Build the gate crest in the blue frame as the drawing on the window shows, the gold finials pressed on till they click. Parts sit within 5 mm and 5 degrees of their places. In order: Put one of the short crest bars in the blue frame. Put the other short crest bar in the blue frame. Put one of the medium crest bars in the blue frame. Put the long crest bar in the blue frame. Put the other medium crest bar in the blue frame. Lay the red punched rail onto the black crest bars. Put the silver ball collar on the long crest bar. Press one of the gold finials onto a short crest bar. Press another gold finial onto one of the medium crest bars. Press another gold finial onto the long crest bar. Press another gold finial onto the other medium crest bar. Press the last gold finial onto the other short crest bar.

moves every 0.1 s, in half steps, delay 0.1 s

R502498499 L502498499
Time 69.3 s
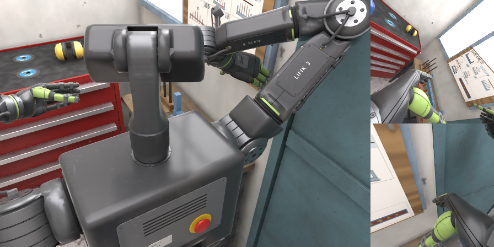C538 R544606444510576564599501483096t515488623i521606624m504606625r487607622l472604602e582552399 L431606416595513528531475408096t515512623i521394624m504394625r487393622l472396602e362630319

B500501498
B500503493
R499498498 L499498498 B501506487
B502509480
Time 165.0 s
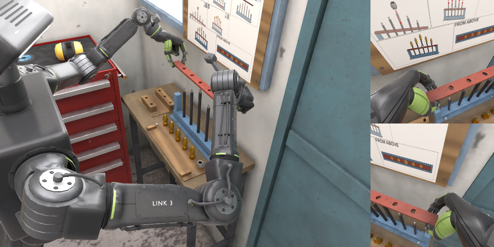C538 R540641448478589539588501548024t515526624i523566625m506566625r490543556l478542551e518634349 L496639524523589460413501451024t515474625i524435625m506436625r490457556l478458551e406635499

hold
R500500496
L498496496
hold
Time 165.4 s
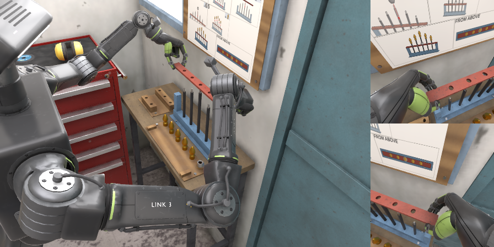C538 R540642448478589539588500548024t515526624i523566625m506566625r490543556l478542551e518635349 L496640524523589461413501451024t515474625i524435625m506436625r490457556l478458551e406636499

L497494497
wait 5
R500496494
hold
Lt503479494
R500494494
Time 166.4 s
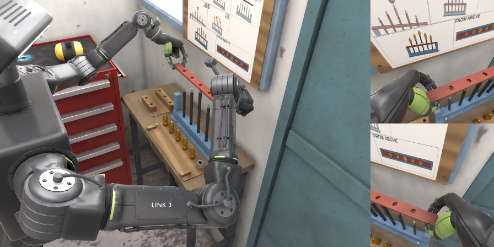C538 R540643448478589539588500548025t515526624i523566625m506566625r490543556l478542551e518635349 L496640524523589460413501451024t516474625i524435625m506436625r490457556l478458551e406636499

L497494497
R500496494
R500502494t503520494i499491498 L498500496
R497510493 L499508498
R498516494 L499514498
R498516496 L499518498
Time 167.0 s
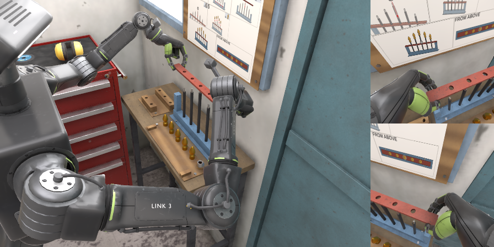C538 R539645447478589539588500548025t515527624i524566626m506566625r490543556l478542551e518636348 L496642524523589460413501451024t516474625i524435625m506436625r490457556l478458551e405637498

R498518496 L498520496
R498520494 L497518497
R498520494 L497518497
R498522496 L498520496
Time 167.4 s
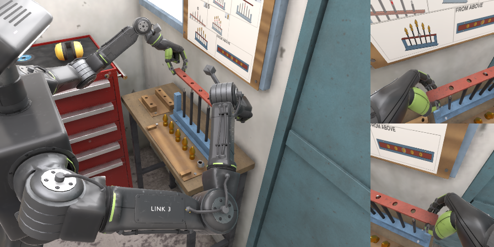C538 R539650447478589539588500548025t515527624i524566626m506566625r490543556l478542551e517639347 L496647524523589460413501451024t516474625i524435625m506436625r490457556l478458551e404639498

R498528496 L499526498
R500532496e497512493 L499532498
R500534496 L497534497
R500534496 L497536497
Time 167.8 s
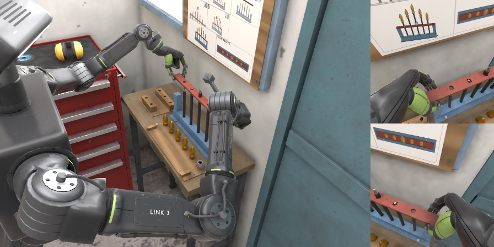C538 R539657447478589539588500548025t515527624i524566626m506566625r490543556l478542551e516643345 L497655524523589460413501451024t516474625i524435625m506436625r490457556l478458551e403643497

R498536496 L497536497
R498536496 L498536496t501479494i498509498
R498534496 L498534496
R500534496 L498534496
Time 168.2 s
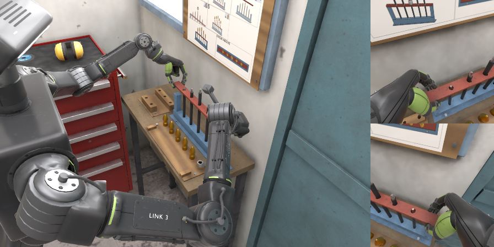C538 R539666447478590539588500548025t515527624i524566626m506566625r490543556l478542551e514647344 L496664524523589460413501451024t515474624i524435625m506436625r490457556l478458551e401647495

R500528496 L497530499
R498524496 L497524499
R498518496 L497520497
R498514496 L498514496
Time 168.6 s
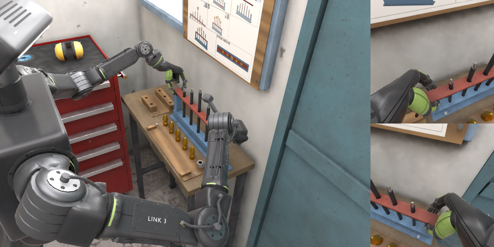C538 R539674447478590539588500548025t515527624i524566626m506566625r490543556l478542551e512650343 L496672524523589460413501451024t515474624i523434625m506435626r490457556l478458551e400649494

hold
L498498496
hold
hold
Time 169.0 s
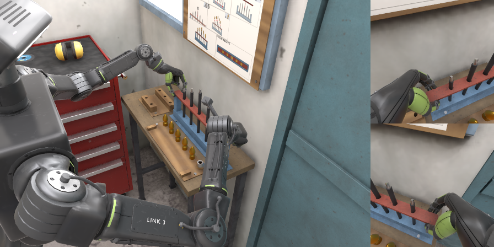C538 R539675447479589539588500548024t516527624i524567626m506566625r490543556l478542551e512650343 L496673524523589460413501451024t515474624i523434625m506435626r490457556l478458551e401650493

hold
R498500496t501510498i499495499m500495499 Lt501490498i500505499m500505498
R498498496t500499500i500499500m500499500 Lt500501500i500501500m500501500
Rt500498500i500502500m500502500 L497496499t500502500i500498500m500498500
R498496496t500496500i500504500m500504500 Lt500504500i500496500m500496500
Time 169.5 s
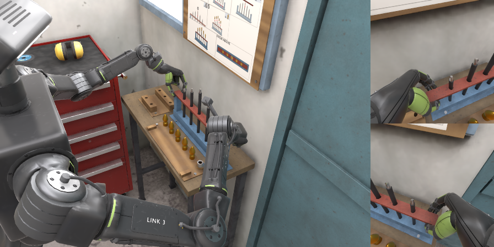C538 R539675447478590539588500548028t516525624i524568626m506567626r490543556l478542551e512650343 L496673524523589460413501451028t515476625i524433626m506434626r490457556l478458551e401649493

Rt500494500i500508500m500508500r500499502l500499501 Lt500507499i500492499m500490499r500501502l500501501
Rr500497503l501498505 L498496496t500506500i500493500r501503503l501502505
Ri500503499m500503499r500498506l500499503 Lt500503500i500496500m500495500r500502506l500501504
Rr500499504l501498503 Lt500499500r500501504l501502504
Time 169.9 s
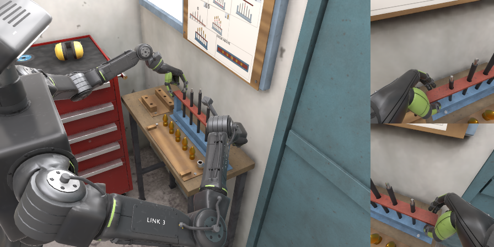C538 R539674447479590539588500548040t515520624i524575626m506574626r490541559l478540554e512650343 L496672524523589461413501451042t515482624i524426625m506425625r490460559l478460554e401649493

Rl501498503 Lt500499500m500501500l501501504
Rr500500502 Lt500499500r500500502l501500504
R499498498r500500502l500500502 Lr500500502
Rr500500502 Lr500500502
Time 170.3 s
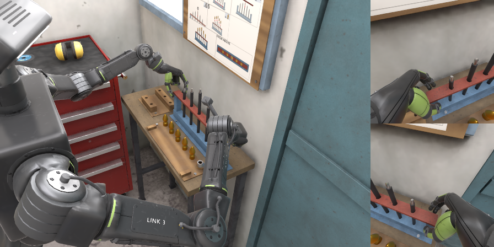C538 R539674447479590539588500548040t515519624i524575625m506574625r490540563l479538557e512650343 L496672524523589461413501451041t515481624i524425625m506425625r490460563l479461558e401649493

R499498498r500500502l500500501 Lr500500502l500500501
Rr500500502l500500502 Lr500500502
Rr500500502
hold
R499494498 L497484499t500497500i500502500m500502500
R500486496 L493460505t500491499i500504499m500504499r500500499l500500498
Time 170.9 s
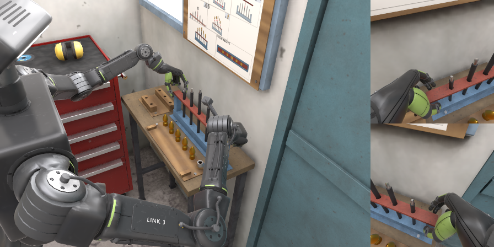C538 R539674447479590539588500548040t515519624i524575625m506574625r490540566l478539560e512650343 L496672524523589461413501451040t515480624i524426625m506426625r490460566l479461560e401649494

R501478493 L481452495497492497500t500496500i500502500m500502500r500499500l501500500
R502474490 L460462471493480494500t500502500m501500500r500500501
R502472488 L443478452490474491500r500500501l500500501
R500470485503500501500 L441484442487470490500
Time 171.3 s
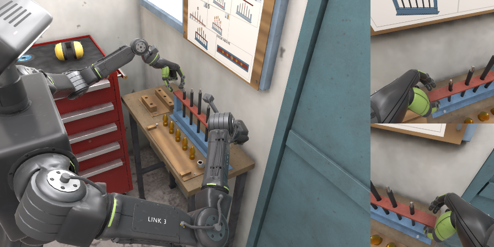C538 R540669446479590539588500548040t515519624i524575625m506574625r490540566l478539560e513648343 L489664520532586460420502440036t515478624i524428625m506428625r490460566l479461560e388650494

R498472479503502503500 L452490436487468490500t500501500
R496474469506504504500e506494474 L466496430488468492500
R495476463509504505500 L484506424491466493500
R495478461509504505500 L500512422495466493500
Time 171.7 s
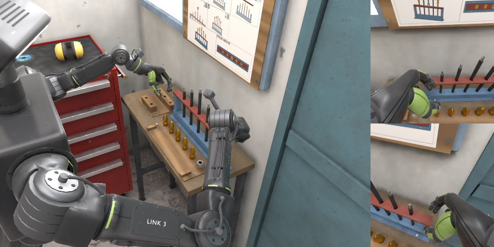C538 R539664442478588543589500546040t515519624i524575625m506574625r490540566l478539560e514648337 L481663508545581462435501424037t515479624i524428625m507427625r490460566l478461560e373654489

R494478459509504505500 L514516418498464494500
R492478460509506505500 L523518419498464494500
R491478458509506505500 L527520419498464494500
R491480458509504505500 L529520419498464496500
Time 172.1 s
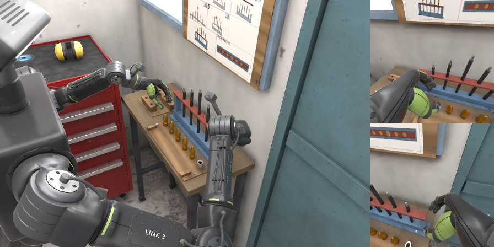C538 R538659432476583550591501542040t515519624i524575625m506574625r490540566l478539560e514649328 L486668489559578477461501408037t515479624i524428625m507427625r490460566l478461560e379667479

R491480458506504504500 L528518417500464496500
R491482456506504504500 L528520417500464496500
R491482456505504502500 L528520417500462496500
R489484459505504502500 L529520419500462496500
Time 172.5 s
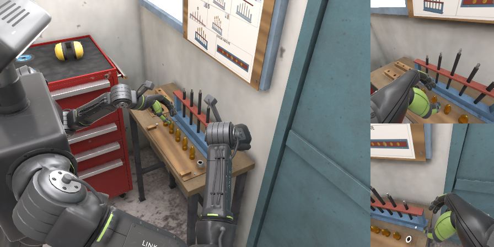C538 R536656425476580555592501539040t515519624i524575625m506574625r490540566l478539560e513650319 L492672474565576491485502401037t515479624i524428625m507427625r490460566l478461560e395680462

R489484459 L527520419500464496500e569530417
R489484459503502503500 L527520419498464494500e567520420
R488486460505504502500 L530522420498464494500e564512415
R488484460505504502500 L530522420500464496500e563504411
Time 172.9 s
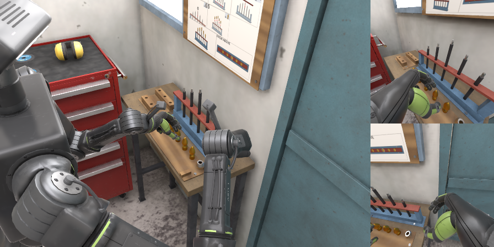C538 R534652416476578558593501536040t515519624i524575625m506574625r490540566l478539560e511649310 L498677456568573509513500401037t515479624i524428625m507427625r490460566l478461560e409685443

R489484459503504503500 L528524426500466496500e560494430
R489486459503504503500 L529528438498470496500e557486461
R489486463504504500500 L528534462499480498500e547484489
R489488468504502500500 L525538483499490498500e530488509
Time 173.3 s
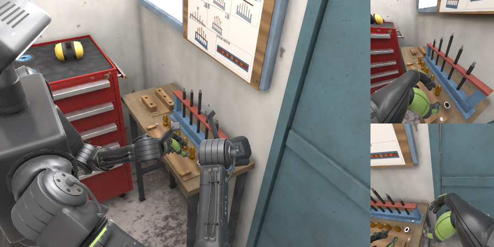C538 R533649406478576561594501533040t515519624i524575625m506574625r490540566l478539560e508648300 L505682441566571525536500407037t515479624i524428625m507427625r490460566l478461560e421683433

R489488474503502501500 L524540496e518490518
R492490480501502502500 L523540503e516490522
R492494486 L515530505e511492517
R495496493 L505512502e506496508
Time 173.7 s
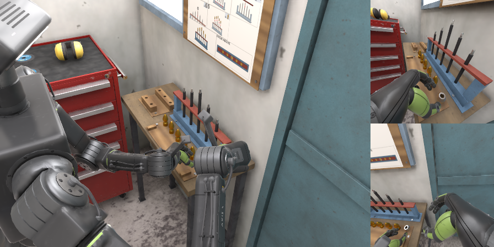C538 R531648401478574563595501532040t515519624i524575625m506574625r490540566l478539560e506646295 L511691441565571527539500408037t515479624i524428625m507427625r490460566l478461560e424681437

hold
hold
hold
hold
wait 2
